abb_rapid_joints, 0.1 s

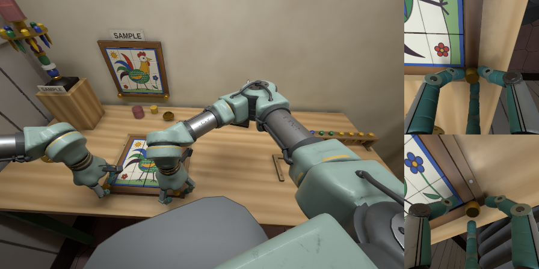R joints 82 19 -98 123 -135 102 65, 353 -31 37, 0 0 -100, -99 -13 0, 52, tips 0 -35 147, 30 17 146, -29 17 147. L joints 103 36 -126 111 -109 70 -120, 453 191 37, 0 0 -100, -99 -13 0, 24, tips 0 20 146, 13 -14 146, -20 -4 146. Torso joints 297. Base. Head -21 47. Camera 100 -28 571, 63 -25 -73, -36 -93 0
T_ROB_R: MoveAbsJ [81.7,19.0,-98.3,122.5,-134.6,102.3,65.3], vmax, fine, tool0;
T_ROB_R: g_MoveTo 52.2;
T_ROB_R: Set_thumb [0.0,-34.6,146.9];
T_ROB_R: Set_index [29.6,17.0,146.4];
T_ROB_R: Set_middle [-28.9,16.9,146.7];
T_ROB_L: MoveAbsJ [103.3,35.8,-126.2,111.5,-109.4,70.0,-119.6], vmax, fine, tool0;
T_ROB_L: g_MoveTo 23.7;
T_ROB_L: Set_thumb [0.0,19.9,146.5];
T_ROB_L: Set_index [12.9,-14.4,146.0];
T_ROB_L: Set_middle [-19.9,-4.3,146.1];
Set_torso [296.8];
Set_base [0.0,0.0,0.0];
Set_head [-21.1,47.0];

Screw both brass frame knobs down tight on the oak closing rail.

T_ROB_R: MoveAbsJ [82.2,18.7,-98.7,122.4,-134.0,101.7,62.7], vmax, fine, tool0;
T_ROB_R: g_MoveTo 53.3;
T_ROB_R: Set_thumb [0.0,-35.1,146.8];
T_ROB_R: Set_index [30.3,17.6,146.3];
T_ROB_R: Set_middle [-29.6,17.1,146.6];
T_ROB_L: MoveAbsJ [103.2,35.5,-126.0,111.7,-110.0,70.5,-116.7], vmax, fine, tool0;
T_ROB_L: g_MoveTo 28.1;
T_ROB_L: Set_thumb [0.0,22.9,145.5];
T_ROB_L: Set_index [15.9,-16.4,145.0];
T_ROB_L: Set_middle [-21.9,-7.2,145.1];
Set_base [0.0,-0.1,0.0];
